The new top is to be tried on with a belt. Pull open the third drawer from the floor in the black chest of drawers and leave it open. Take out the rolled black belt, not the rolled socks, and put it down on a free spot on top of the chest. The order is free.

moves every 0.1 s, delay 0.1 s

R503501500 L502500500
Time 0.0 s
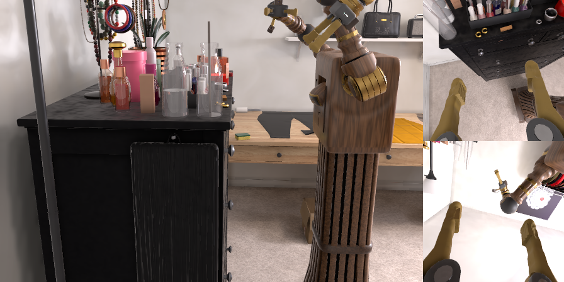C516 R569493683498507400600503498100e625516788 L567518541433573514505487599100e603478607

R501506500502499502500
R498518500504498504500
R494535499508497507500
R491551499512496509500
R490561500514495511500 L502499500
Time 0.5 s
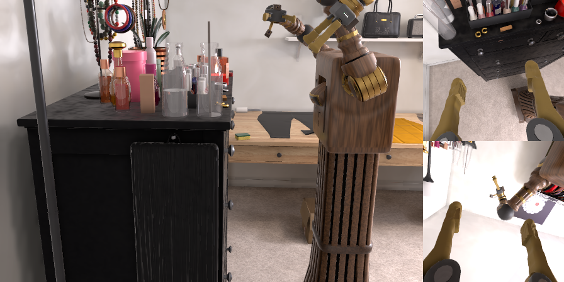C516 R567504682501515401599510502100e623517788 L567518540433573513505487599100e603478607

R490565500515494512500
R490565501515494512500
R489566501515494512500e470502491
R489565501514495513500e470503491
R489565501514495513500e469503490
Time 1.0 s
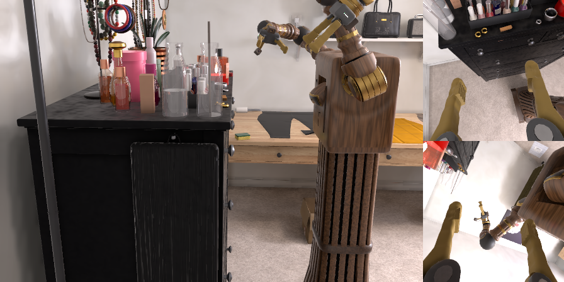C516 R561533682504536407595527515100e617519787 L567518541433573513505487599100e603477607

R489565502514495513500e469502488
R489565502514495513500e469501487
R489565503514495513500e468502486
R490565503514495513500e467502485
R490565504514495513500e467503485
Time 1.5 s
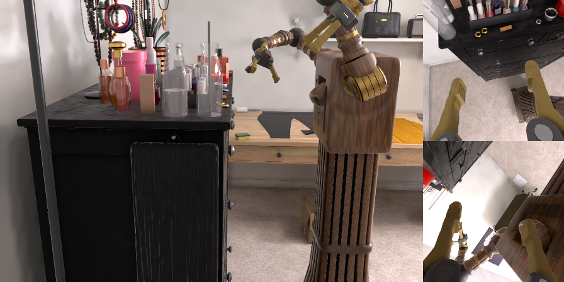C516 R555562683503554416586541529100e610521784 L567518541433573513505487599100e603478607

R490565504514495514500e465505483
R490565504514495514500
R490565504513495514500
R490565505513495514500
R490564506513495514470
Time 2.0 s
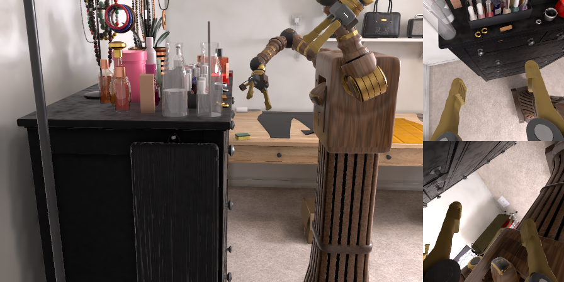C516 R550592685496569428573551545100e599521779 L567518541433573513505487599100e603477607

R490564506513495514500
R491564506512495515500
R492565505512495515500
R493564505512494515500
R493564505512494515500
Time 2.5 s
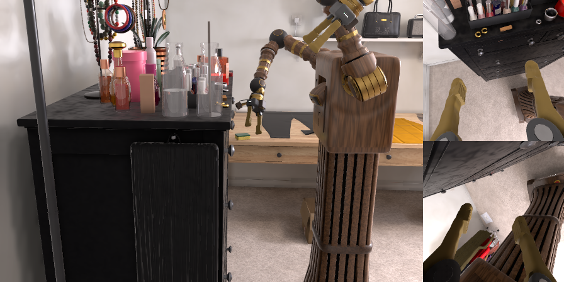C516 R545621687486579440557556560070e584521765 L567518541433573513505487599100e603477607

R493564505511494515500
R492564506511495515500e456528439
R492564507510496516500e459536435
R492563507510496516500e465547438
R492563507510496516500e473557448
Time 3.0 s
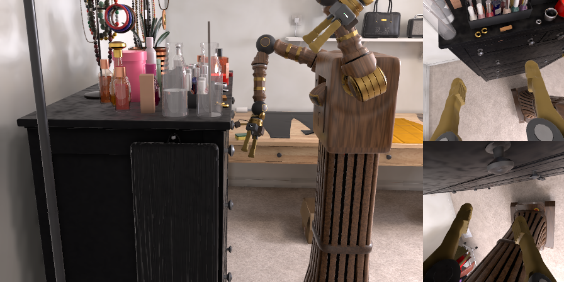C516 R540646691473583450540556572070e569526742 L567518541433573513505487599100e603478607

R492563508510496516500e481565457
R493563509510496517500e488569466 Le488507502
R493563509510496517500
R493563510510497517500
R492563511510498517500
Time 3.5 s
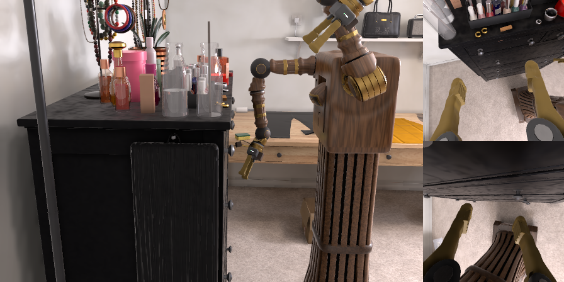C516 R535677695454580460518552583070e561557720 L567518540433573513505487599100e603477607

R491563512509499518500
R490558511509500518500
R490551508508501517500
R489539506506503514500
R490528503504504511500
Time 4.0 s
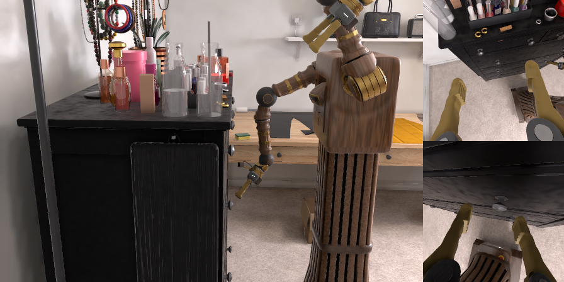C516 R530702698435569468504545589070e570588715 L567518541433573513505487599100e603477607

R492516502503504507500
hold
R499501501
hold
hold
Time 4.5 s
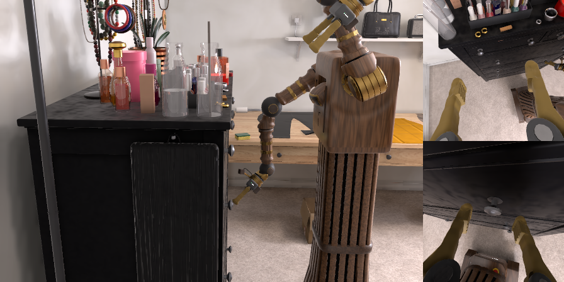C516 R528707699430566472504542590070e574594715 L567518541433573513505487599100e603477607

R502499500
hold
R501500500499500500495
R497504498
R492509496499500501500
R488511494
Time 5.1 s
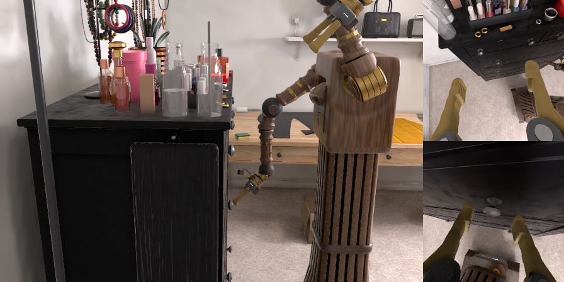C516 R526709698430566472504543590065e575596715 L567518541433573513505487599100e603477607

R487510494
R488507495
R490503497
R494500498
R497499499
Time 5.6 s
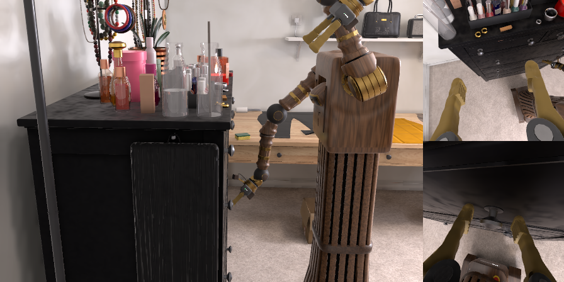C516 R520713697430566472504543590065e580602714 L567518541433573513505487599100e603477607

hold
R498497499500500500460
R498496499499500500490
R498496499499500500490
R497496499499500501460
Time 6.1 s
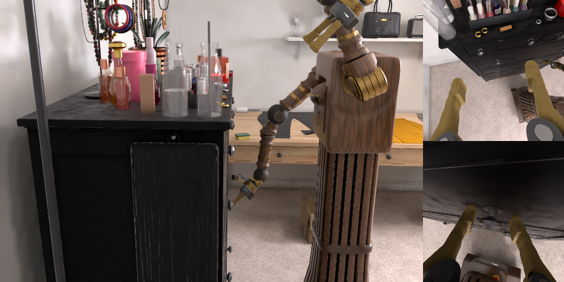C516 R520713697430566472504543590056e580603714 L567518541433573513505487599100e603477607

R497496499500500501490
R497496499500500501490
R498496500500500500490
R498496499499500500462
R498496501
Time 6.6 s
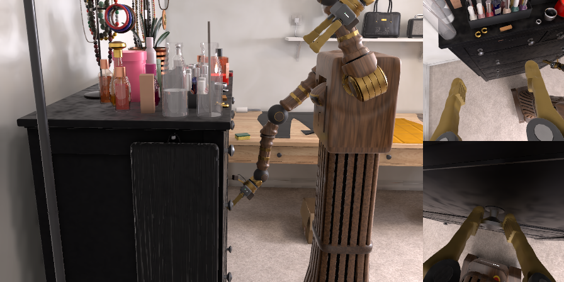C516 R520713696430566471504544590029e580603714 L568518540433573513505487599100e603477607

hold
hold
hold
R503497503
R510497502
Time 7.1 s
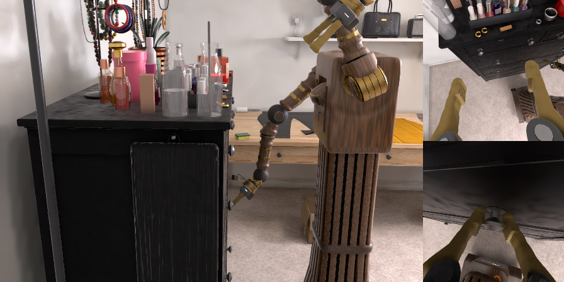C516 R520713696430566471504544590028e580603714 L568518540433573513505487599100e603477607

R521498502
R534498501
R550499500500500500500
R560499500
R562500499
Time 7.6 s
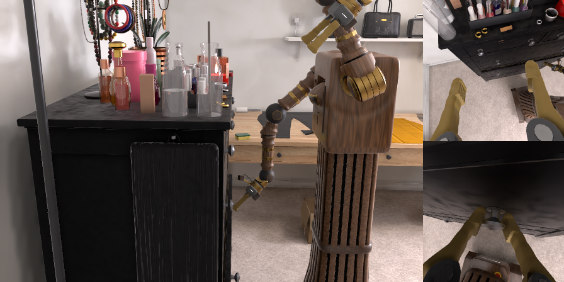C516 R532713695429565472504544590028e579601713 L567518540433573513505487599100e603477607

R563500499
R563500499
R565500499e508509496
R566500499e510511496
R566500499e511512497
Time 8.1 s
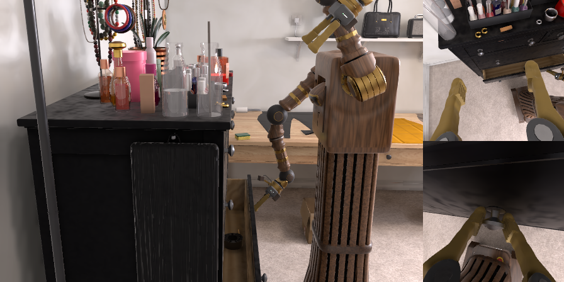C516 R555713694429565472504543590028e581604712 L567518540433573513505487599100e603477607

R566501499
R566501499
R566501499
R566501499
R566501499
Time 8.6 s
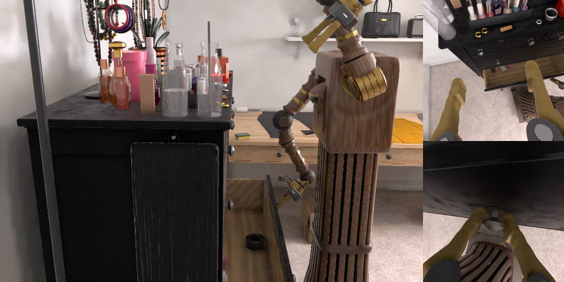C516 R579713693429564472504543590028e588610711 L567518540433573513505487599100e603477607

R566501498
R560501499
R553501499
R542501500
R533501500
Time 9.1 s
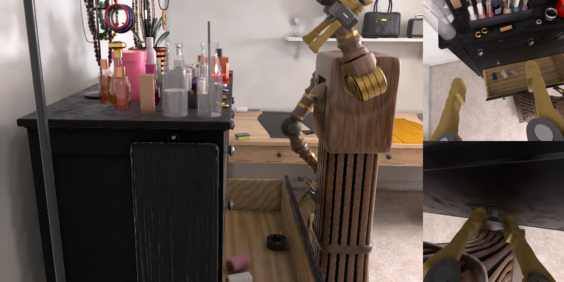C516 R599713692429564472504544590028e597618711 L567518540433573513505487599100e603477607

R523501501
hold
hold
hold
R505501501500500500540
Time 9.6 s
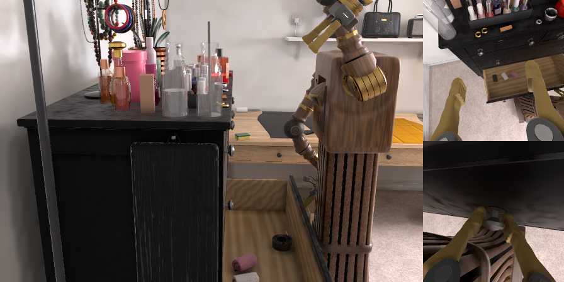C516 R602713692429564472504544590028e599619711 L567518540433573513505487599100e603477607

R503499501500500500540
R504491506503500499540
R508481513507500497540
R514469522513499494535
R519460528517498491500
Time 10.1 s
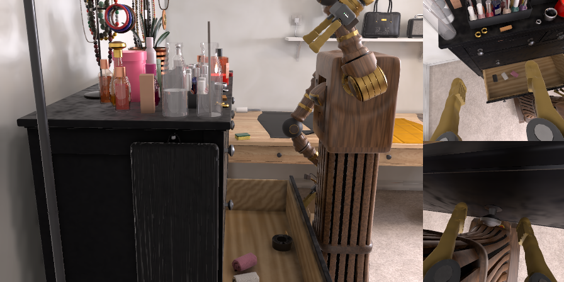C516 R605708696431569477506537593100e595616711 L567518540433573513505487599100e603477607

R518455530519498490500
R513454530519497489500
R504455527518496489500
R495456524518494488500e456448493
R483459518516491488500
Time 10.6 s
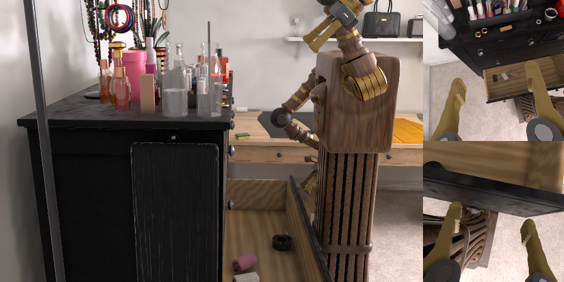C516 R609688708445583495504509600100e580602711 L567518541433573513505487599100e603477607

R471463512514489487500
R458470504511486488500e456413494
R449477496507484488500e463408500
R444486488503481490500e473414500
R444493483500480491500e483426498
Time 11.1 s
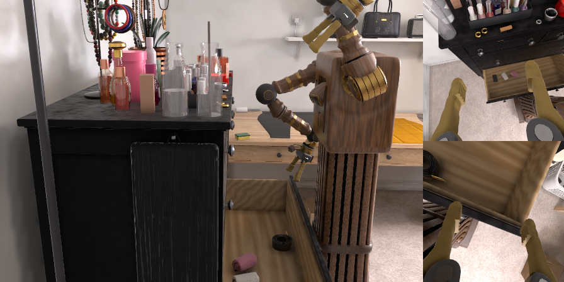C516 R590676709462592498482495598100e564571707 L567518541433573513505487599100e603477607

R447499479497479493500e491444498
R451503477496479494500e495459502
R457507476495479496500e497474505
R462510475494478497500
R469513474494478498500
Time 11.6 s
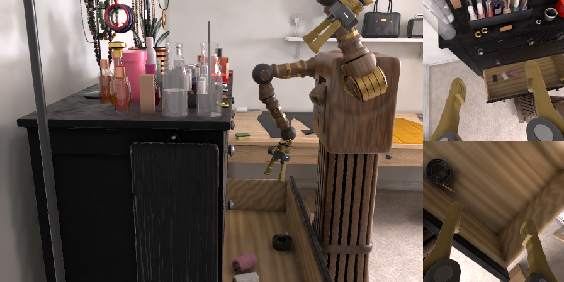C516 R570677700472595484454501589100e562556706 L567518541433573513505487599100e603477607

R474515473494478499500
R480517472494479500500
R486519471494479500500
R491520470494479501500
R496522469494478502500
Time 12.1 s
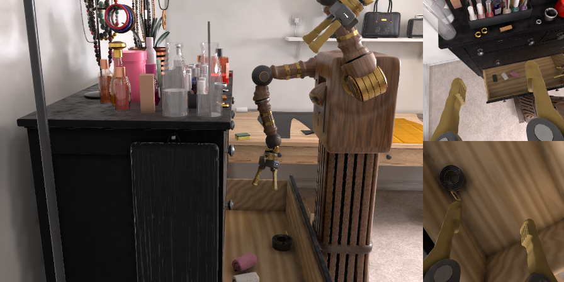C516 R560685688481593468428509569100e562558709 L567518541433573513505487599100e603477607

R502523467494478503500
R508524467494478503500
R514525465494478504500
R517526466495479505500
R522527464495479506500
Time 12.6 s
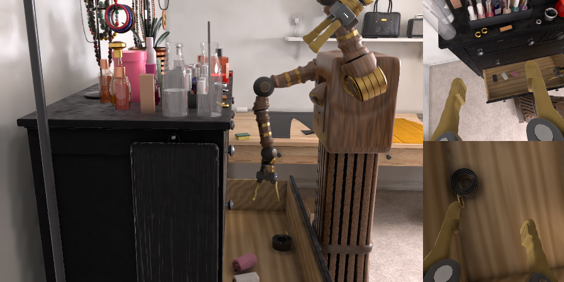C516 R561698673491589454407510536100e565574710 L567518541433573513505487599100e603477607

R525527465495480506500
R527526467496481506500
R527523471497484505500
R525518477498487505500
R521512482498490504500
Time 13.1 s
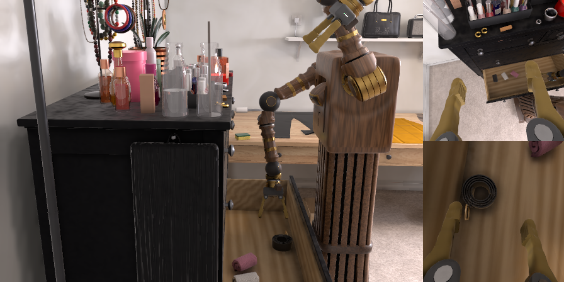C516 R569709661497586449401503511100e570586706 L567518541433573513505487599100e603477607

R515506488
hold
hold
hold
hold
hold
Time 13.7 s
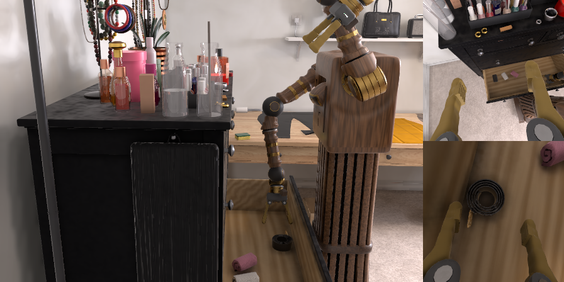C516 R572713657498585448400501505100e573592704 L567518541433573513505487599100e603477607

hold
R507495499
hold
hold
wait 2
R507495498e500505517
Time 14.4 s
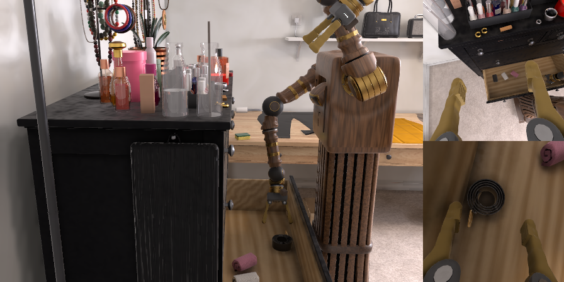C516 R572712658498585448400501505100e573591704 L567518541433573513505487599100e603477607

R508495497e502509530
Re504513538
R506495497499499500500e507515539
Re509515536
R505495497e510515532
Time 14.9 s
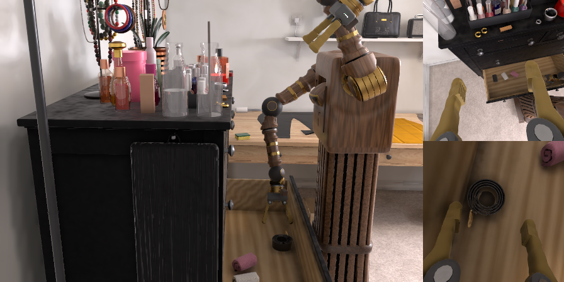C516 R572712658498585448400501504100e574594713 L567518541433573513505487599100e603477607

R505496497500500501500e510514528
R505496497
R506500496
R505507493
R505515490
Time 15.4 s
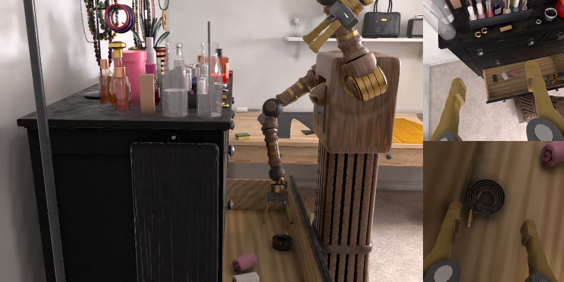C516 R572713657498585448400500504100e576598718 L567518541433573513505487599100e603477607

R506521487
R506523485
R505523482501500501500
R504519482
R503515482
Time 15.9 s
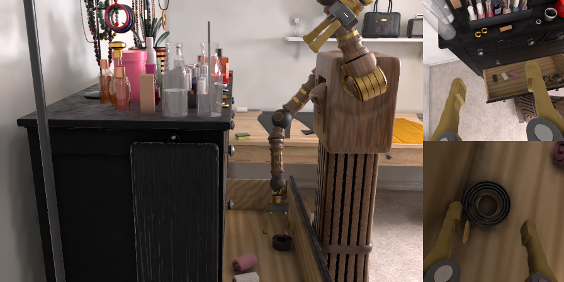C516 R573725650498585448400500504100e588611715 L567518541433573513505487599100e603477607

R502510485
R502507486
R502504489
R503502492
R503499495
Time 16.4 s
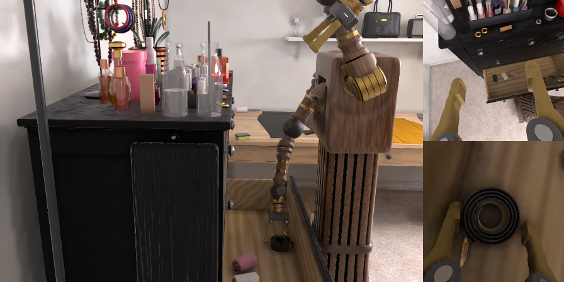C516 R573730645498585448400500504100e599619708 L567518540433573513505487599100e603477607

hold
hold
R503494500
R503494500500500500463
hold
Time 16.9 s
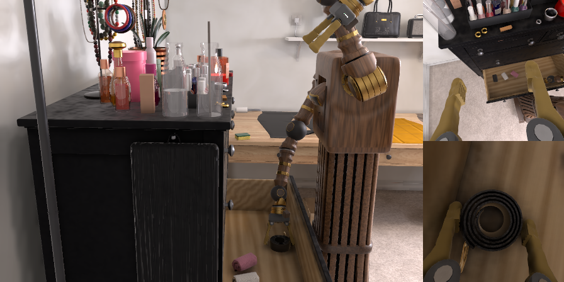C516 R573731644498585448400500504099e601620706 L567518541433573513505487599100e603477607

hold
hold
hold
hold
hold
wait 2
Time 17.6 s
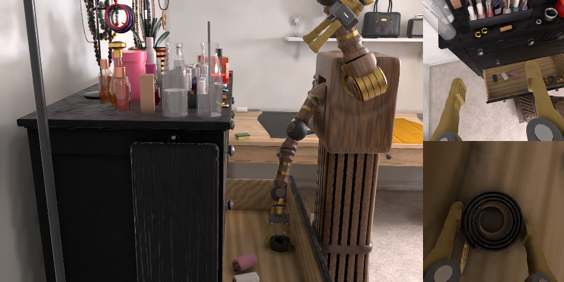C516 R573731644498585448400500504095e601620706 L567518541433573513505487599100e603477607

hold
R503493502
hold
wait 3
R503489500e497494496 L502496499e487503502
R503483501e497487496 L502489499e487496502
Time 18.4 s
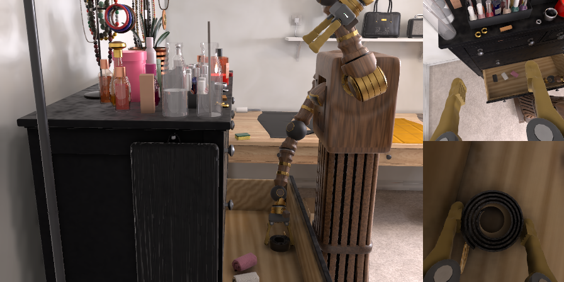C516 R573731644498585448400500504095e601619706 L567518541433573513505487599100e603477607

R503474501e496479497 L502480500e487488502
R503466501e493472501 L503473500e488483502
R503461501e489468505 L503468500e489480502
R503463501e493470502 L503470499e488480502
R503466500e497472499 L502471499e488480502
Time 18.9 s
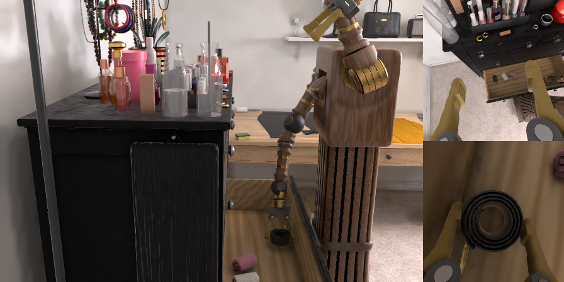C516 R573721644497585448400500504095e597607708 L567508541433573514506487599100e603468607

R503469500e502475497 L502474499e487481502
R503469500e501476497 L502474499e487481502
R503469500e502476497 L503475500e486482502
R503470500e503477497 L503475500e486482502
R503471500e504478496 L502476500e486482502
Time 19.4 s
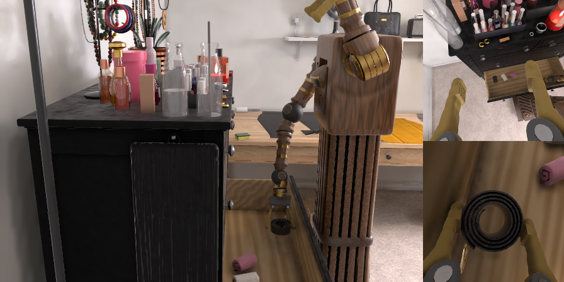C516 R573709644498585448400500504095e596596708 L567497541433573513505487599100e604457607

R503475500e511482491 L502480499e485483502
R503481500e513488489 L502487499e485489502
Re512495490 L503494499e485497502
hold
hold
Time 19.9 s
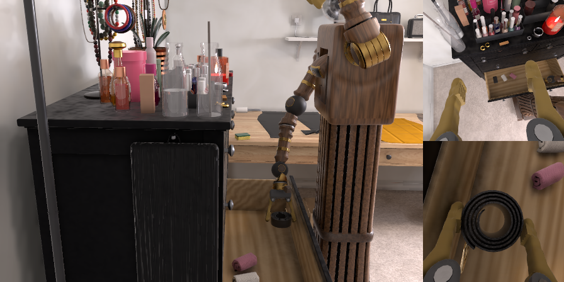C516 R573703644498585448400500504095e600592706 L567491540433573513505487599100e603450607

hold
hold
R497483507500501500500
R492472513499502498500
R487457522498503496500
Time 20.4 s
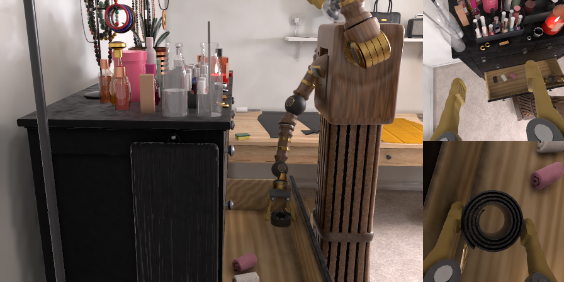C516 R572700646497585448400500505095e595589710 L567491540433573513505487599100e603450607

R485446528497503493500
R485439531496503493500
R487436530496503492500
R488436528496503493500
R488436528496503493500
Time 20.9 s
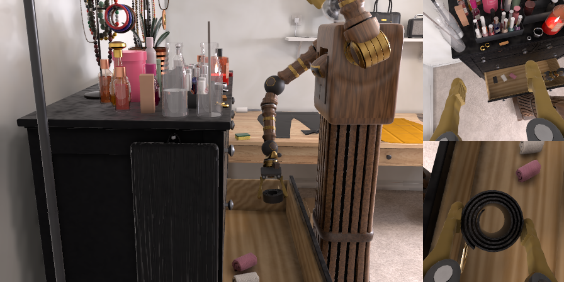C516 R564677660503583444401511511095e575567730 L567491541433573514505487599100e603450607

R489436528497504493500
R490436529497504493500
R492436528497504493500
R493436528497504494500
R494436528498505494500
